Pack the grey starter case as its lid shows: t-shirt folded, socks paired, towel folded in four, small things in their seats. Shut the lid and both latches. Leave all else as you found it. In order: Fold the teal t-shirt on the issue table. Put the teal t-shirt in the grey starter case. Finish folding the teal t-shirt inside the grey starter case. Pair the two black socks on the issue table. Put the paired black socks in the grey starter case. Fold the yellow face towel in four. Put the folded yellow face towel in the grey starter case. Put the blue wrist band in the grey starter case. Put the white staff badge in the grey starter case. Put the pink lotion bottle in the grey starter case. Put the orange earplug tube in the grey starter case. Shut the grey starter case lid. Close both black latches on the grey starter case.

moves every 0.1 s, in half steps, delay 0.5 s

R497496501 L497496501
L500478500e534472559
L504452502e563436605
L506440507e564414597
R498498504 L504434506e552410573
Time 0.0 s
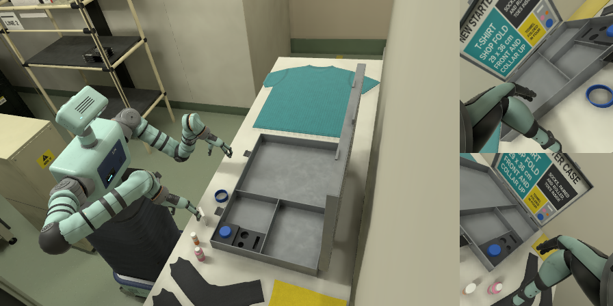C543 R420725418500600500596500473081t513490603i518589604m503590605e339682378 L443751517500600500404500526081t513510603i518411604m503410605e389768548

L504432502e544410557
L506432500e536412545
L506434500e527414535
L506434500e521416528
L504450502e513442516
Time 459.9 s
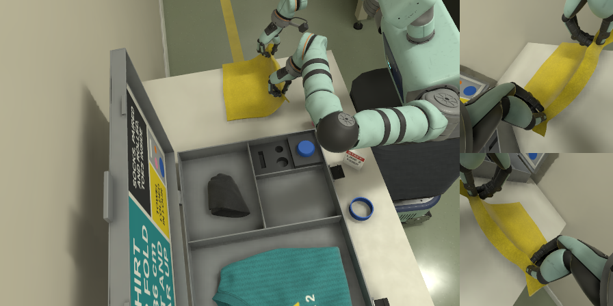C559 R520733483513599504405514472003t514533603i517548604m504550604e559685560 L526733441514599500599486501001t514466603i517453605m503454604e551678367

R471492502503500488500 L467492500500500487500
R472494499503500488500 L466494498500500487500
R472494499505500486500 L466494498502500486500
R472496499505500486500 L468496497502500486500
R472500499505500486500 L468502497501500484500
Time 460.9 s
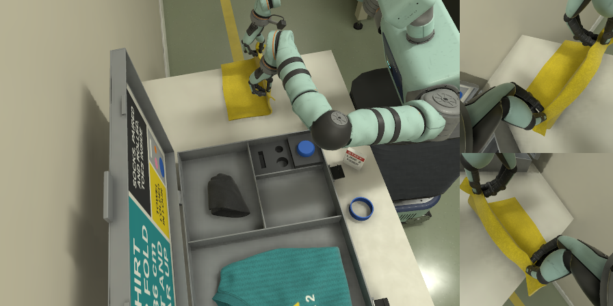C559 R509731483531595509409532473003t515533603i518548604m503549604e552685552 L513731441533594500594467501001t514467603i517453605m503454604e548682371

R480510497504500489500 L480510497502500489500
R489506498502500493500 L486506498500500493500
R497502500 L494502499
hold
R503496498t500514494
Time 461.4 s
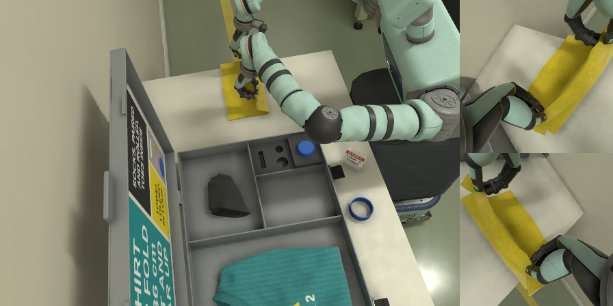C559 R502734483544589513415546475003t515533603i518548604m503549604e546687543 L505734441546589500589454501001t513467603i517453605m503454604e546686378

hold
L503498498
hold
hold
hold
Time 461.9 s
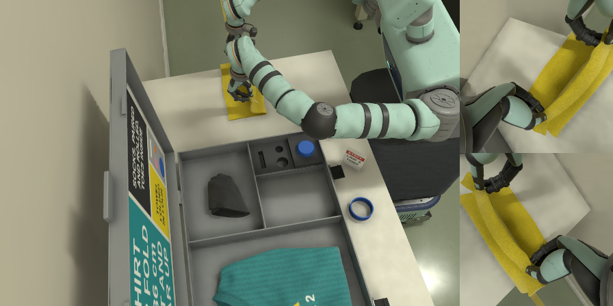C559 R498737483551585515418553476003t515533603i518548604m503549604e543688540 L501736441553585500585447500001t513467603i517453605m503454604e545689382

R499498498500500497500 L499498498
R493502500 L493502498500500497500
R487506500500500497500 L486506498
R486510498 L483508498500500497500t501484493
R486510498502500499500 L484510495
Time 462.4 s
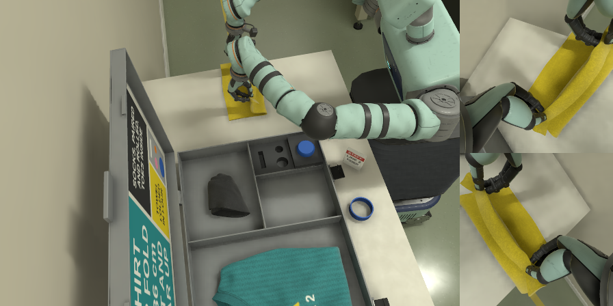C559 R498736483550585515418552476003t515533603i518548604m503549604e543688539 L501736441553585500585447501001t513467603i517453605m503454604e545689382

R486510498502500499500 L486510495499500498500
R488510497502500499500 L486510495
R488512497 L488512497
R487512500 L488514497
R489512498500500500500 L488514497
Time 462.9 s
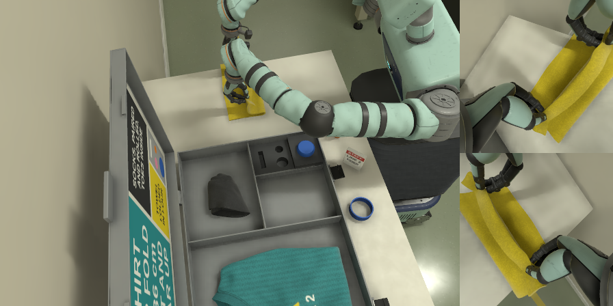C559 R494739483553584515420555476003t515533603i518548604m503549604e542690537 L497739441555583500583445500001t513467603i517453605m503454604e544691385

R488514497 L489514496
R489514496 L492512496
R493510498 L495510496
R497504500 L498506497
R500500497
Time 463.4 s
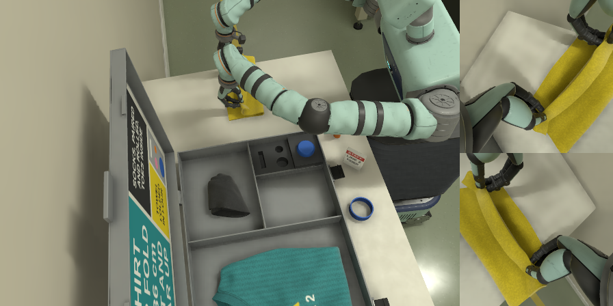C559 R490743483554583516420556477003t515533603i518548604m503549604e540693533 L492743441556583500583444501001t513467603i517453605m503454604e543694389

L502498499
hold
hold
hold
hold
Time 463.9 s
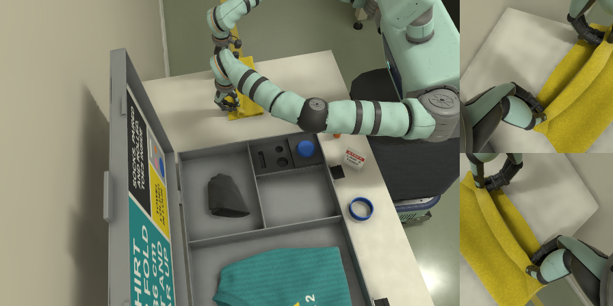C559 R487746483554583516420556477003t515533603i518548604m503549604e538695531 L490746440556583500583444501001t513467603i517453605m503454604e543697392

L506496498
hold
L505496496
hold
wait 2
R502496503 L508498497502500499500
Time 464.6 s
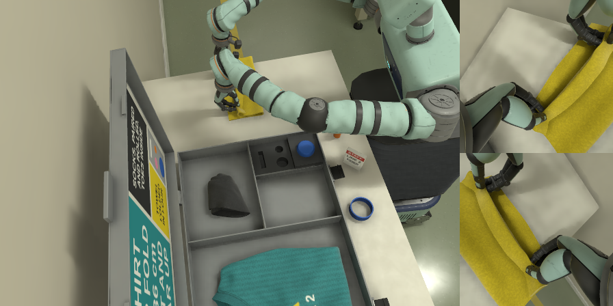C559 R487746482554583516420556477003t515533603i518548604m503549604e538695531 L490746440556583500583444501001t513467603i517453605m503454604e543697392

R502496503502500499500 L513496498t501485494i500511496
R504496502 L513494498t501486495i500510497m501503499
R504494502t500514495 L512494496t501487495i500509497
R505494504500500500500t500512495i499491497m500496499 L510496497t500491497i499506498m500502500
R507494502t500512496i499492497 L507494500t499498499i499500499m500498500
R507494500t499508497i499494498m500498499 L506494498t499505500i500496500m500495500
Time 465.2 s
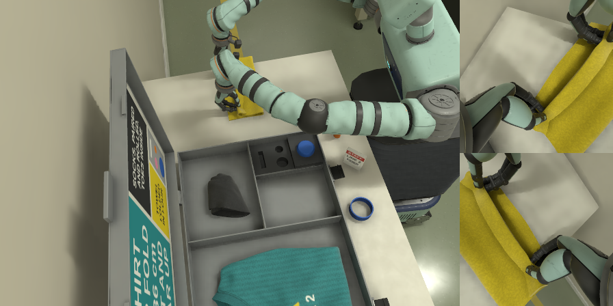C559 R487746483554583516420556477003t515533603i518548604m503549604e538695531 L491747440556583500583444501001t513467603i517453605m503454604e543697391

R506494501t499500500i500501500m500502500 L508494497m500496500
R506494501t498494501i500505501m500504501 Lt499508501i500494501m500495501
R506494501498500501500t498493501 L507494500t499505501
R506494501t498491501i501507501m501505501 L508494501t500505500i500496500m500496500
R507494500t499496500i500503500m500502500 L507494500t500502500m500498500
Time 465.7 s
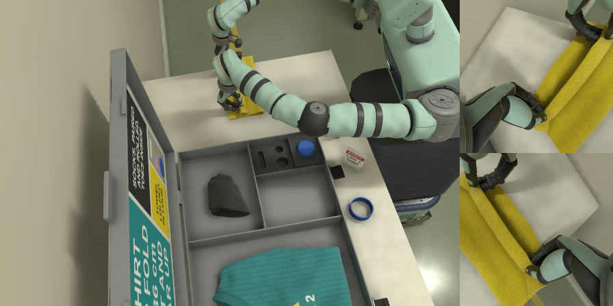C559 R488746483554583516421556477003t514532603i517548604m503549604e539695531 L492746440556583500583444500003t514468604i517452605m503452605e543696389

R507494500501500502500t500496500i500504500m500504500 L506494498t500503500i500496500m500496500
R507494500t500499500i500501500m500502500 L507494500i500498500m500498500
R507494500t500496500i500504500m500504500 L507494500500500503500t500504500i500496500m500496500
R506494501t500498500i500502500m500502500 L508494497t500502500i500498500m500498500
R506494501t500495500i500504500m500504500 L508494497t500505500i500496500m500496500
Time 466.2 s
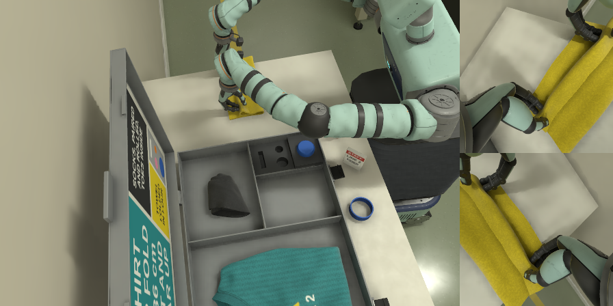C559 R489745484554583515421556476018t512524605i518555606m503554606e539695533 L493745440556583500583444501017t513476604i518446605m504446605e543696388

R506494501t501498500i500502500m500502500 L507494500t500502500i500498500m500498500
R504494499t501496500i500503500m500503500 Lt500504500i500497500m500497500
R504494499 L504496499
Rt500498500m500502500 Lm500498500
hold
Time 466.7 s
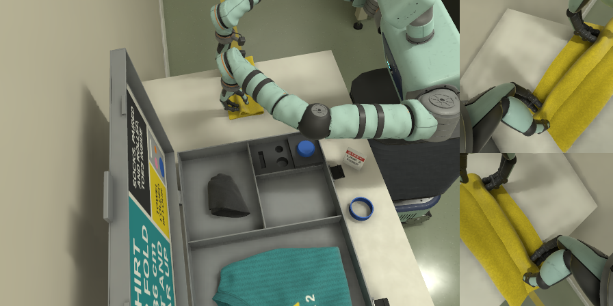C559 R490745484553583516420556477025t512520604i518558606m503558605e540694534 L494744439555583500583445501025t512479604i518441605m503442605e543695386

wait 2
R504496499498500507500i500501500 L504496499500500507500i500499500
R507496500495500516500t500499500m500501500 L506496498499500516500t501501500m500499500
R510496500493500523500i500501500 L506496498500500523500i500499500
R510498500492500529500t500498500i500502500m500502500 L506498498500500530500t500502500i500498500m500498500
R508498501490500530500t500498500 L506498498500500533500t500502500
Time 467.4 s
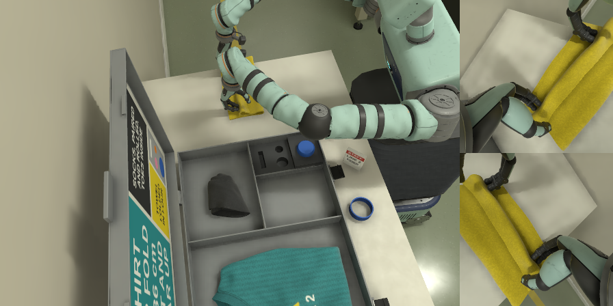C559 R490744484553583516420556477033t513516604i518562606m503562606e540694534 L495744440555583500583445501033t512484604i518438605m503438605e543695386

R506498501490500530500t500498500i500502500m500502500 L506498498500500533500t500502500i500498500m500498500
R506500501490500530500t500497500i500502500m500502500 L506500498499500531500t500503500i500498500m500498500
R506500501490500530500t500498500 L507500500500500530500i500498500m500498500
R506500501490500530500t500498500i500502500m500502500 L506498501501500532500i500498500
R504498499490500530500t500498500 L504498499500500533500m500498500
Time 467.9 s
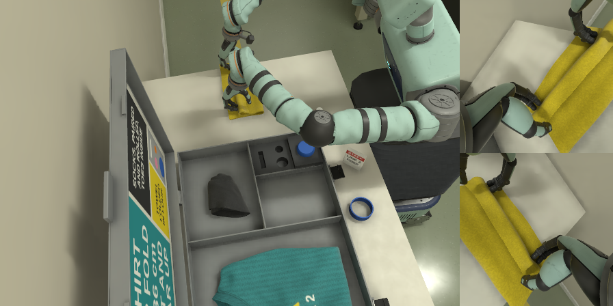C559 R491744484538592512412540474035t513516604i518563606m503564606e544694542 L495744440540592500592460501036t513485604i518437605m503436605e544694379

R504498499490500530500 L506500498499500531500t500501500i500499500m500499500
R504500499490500530500t500498500i500502500m500502500e518512524 L506500498499498531500t500502500i500498500m500498500
R506500501491500532500 L504502499499500531500
R504500499490500530500t500498500i500502500 L504502499500500530500t500502500i500498500m500498500
R504500499493500523500 L503500498499500526500
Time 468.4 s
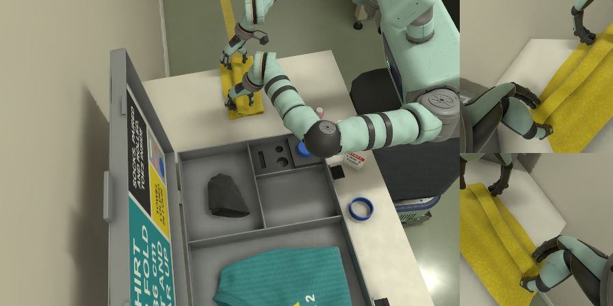C559 R491745484510599503405510472041t513513604i518566606m503566606e550697553 L495745440510599500599490500042t513488604i518434605m503434605e546693371

R504500499495500516500 L503498498500500517500
hold
R502496499500500503500 L502498499500500503500
hold
hold
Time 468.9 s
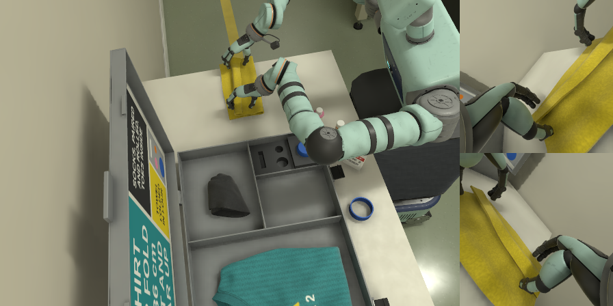C559 R491746484481598494406480473046t512510604i518568606m503569606e556700560 L495746440480598500598520501046t512490604i518431605m503431605e547695368

hold
hold
R496498495 L496496498
R488498494 L489498496
R481498495 L484498495
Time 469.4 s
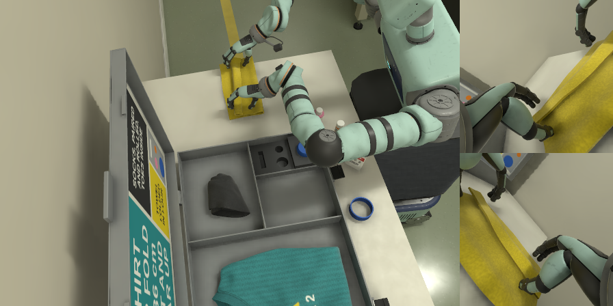C559 R491746484473596492408472473047t512509604i518569606m503569606e557702561 L494746440472596500596528501047t512490604i518431605m503431605e547696367

R477500493 L478498494
R474498492 L476496495
R474496492 L475496494
R474496492 L475496494
R474498492 L476496495
R474496492 L476496495
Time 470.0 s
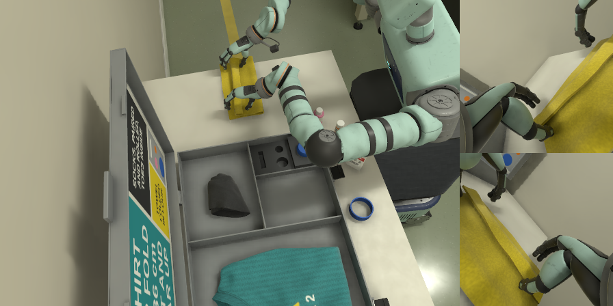C559 R487746483473596492408472473047t512509604i518569606m503569606e556703560 L491746439472596500596528501047t512490604i518431605m503430605e547697368

R474496492 L476496495
R474496492 L476496495
R475494494 L478496494
R482494496 L484496495
R489496496 L490496497
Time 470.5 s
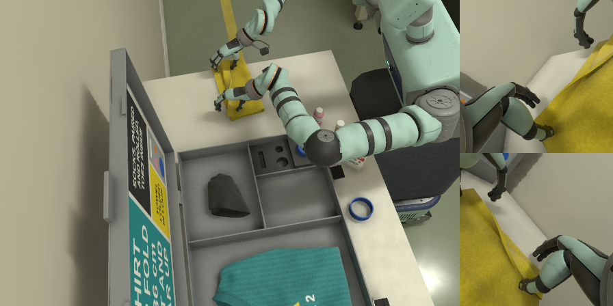C559 R479747482473596492408472473047t512509604i518569606m503569606e552705556 L484746438472596500596528501047t512490604i518431605m503430605e546698368

R495496496 L496496498
hold
hold
hold
Rt500499500i500502500m500502500 L502494499
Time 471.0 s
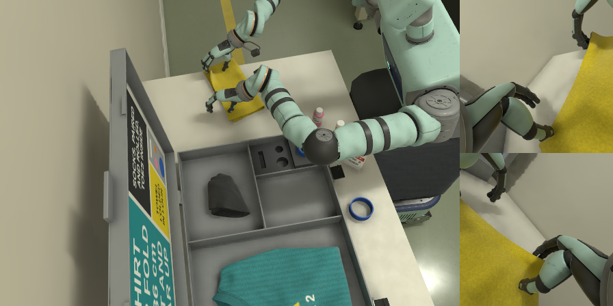C559 R472746480473596492408472473047t512509604i518569606m503569606e549705552 L477746437472596500596528501047t512490604i518431605m503430605e546699370

R502496499t500498500m500503500
R500496500500500503500t500496500i500504500m500504500 L502492499
R499494498499500506500t500498500i500502500m500502500 L502488499e499492506
R499494498t500495500i500504500m500504500 L502488499
R499496498500500503500t500497500m500503500 L502488499
R499496498498500504500t500495500i500505500m500505500 L502488499
R499496498498500504500t500497500i500503500m500503500 L499488498
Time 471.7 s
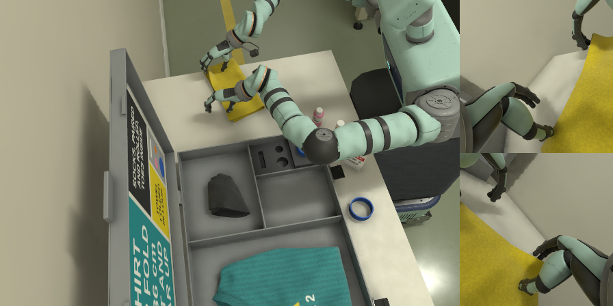C559 R471746480473596492408472473050t512508604i518571606m503571606e548706551 L477746437472596500596528501047t512490604i518431605m503430605e546699370

R500496497500500503500t500496500i500504500m500504500
L502494499
R502496499 L503494498
hold
hold
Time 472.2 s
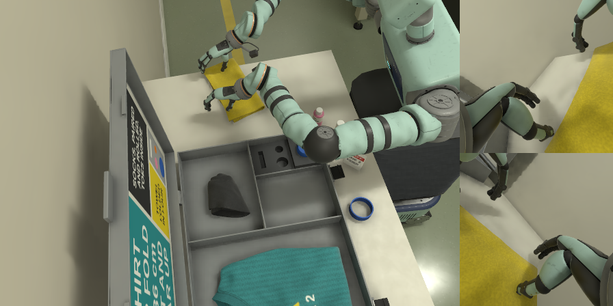C559 R470746480469595491409468473061t512502605i518577606m503576606e548707551 L476743437472596500596528501047t512490604i518431605m503430605e546697370

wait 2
R511496502
R521496504e506494508 L503494498
R528496507 L503490498
R533496507 L503488498
R537496509 L502490496
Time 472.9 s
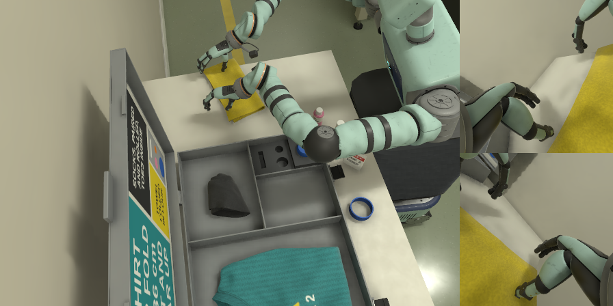C559 R470746480469594491409467473067t512500605i518579606m503579606e548707551 L476742437472596500596528501047t512490604i518431605m503430605e546697370

R537498509 L504492495
R537498509500500500500 L504492495
R536496508 L502492496
R536496508 L503492498
R536496508 L505492496
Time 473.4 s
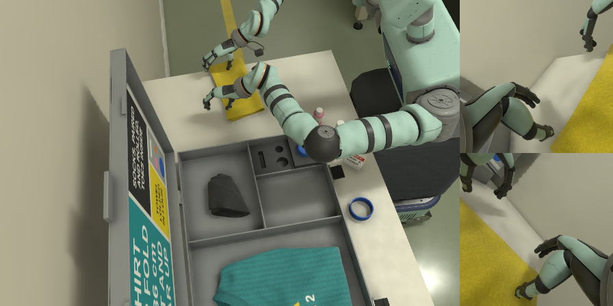C559 R475745481468594491409467473067t512500605i518580606m503579606e551705554 L476741436472596500596528501047t512490604i518431605m503430605e546696370

R536496508 L505492496
R538498507 L505492496
R538498507500500500500 L505492496
R536496505
R538498504 L505494496
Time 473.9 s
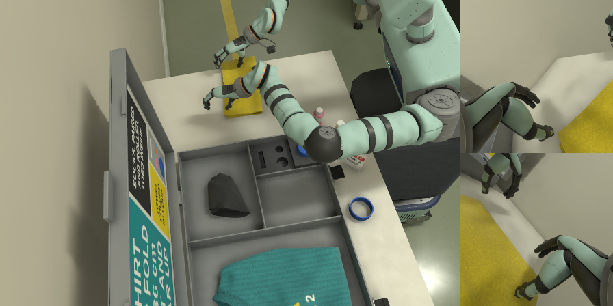C559 R485745484468594490410467474067t512500605i518580606m503579606e556704560 L476740436472596500596528501047t512490604i518431605m503430605e546695369

R535498503 L505494496
R528496504 L505494496
R521496501e504492502
hold
hold
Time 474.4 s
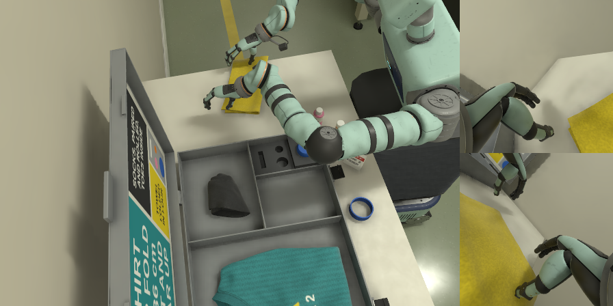C559 R495745486468594490410466474067t512500605i518580606m503579606e561703564 L477739435472596500596528501047t512490604i518431605m503430605e547695368

hold
hold
R503482500 L511484494
R505468504 L522472489
R508470511500494500500 L535464481500504500500
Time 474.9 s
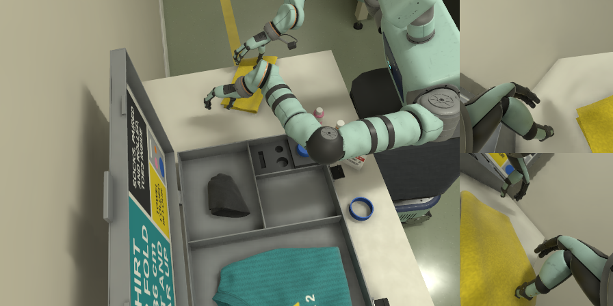C559 R501745487468594490410466474067t512500605i518580606m503579606e564701567 L477738435472596500596528501047t512490604i518431605m503430605e547694368

R509478518500488500500 L542464473500506497500
R511488524500480500500 L539472468499512496500
R512496526500472500500 L534480469499518496500
R512498526500468500500 L527486472499520496500
R511498524500466500500 L522488473499518496500
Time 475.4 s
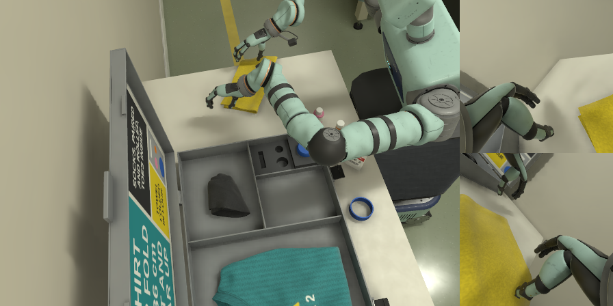C559 R501742488468594490410467473067t512499605i518580606m503579606e564700567 L480735433472596500596528500047t512490604i518431605m503430605e548693366

R511498522500466500500 L523488475501518494500
R513498520500468500500 L525488476501518494500
R513498518500468500500 L525488476499518496500
R514500515498468501500i500499500m500499500 L527484477499516496500
R513502510498468501500t500504501 L530482477498514494500
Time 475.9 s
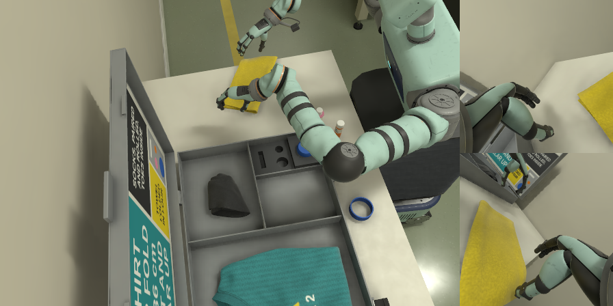C559 R504740494471594484417467455067t512499605i518580606m503579606e576693573 L488730426475597503596526488047t512490604i518431605m503430605e554689353

R514504509498466501500t500502500m500498500 L533480477498514494500
R515508506497466502500t500503500m501500500 L533480477499514496500
R515512506494466502500t501507500i500496500m500498499 L536480478499514496500
R514514505494466502500t500501500i500497500m500498500 L537478479498512494500
R512514503494468502500t500504500m500498500 L534478482498510494500
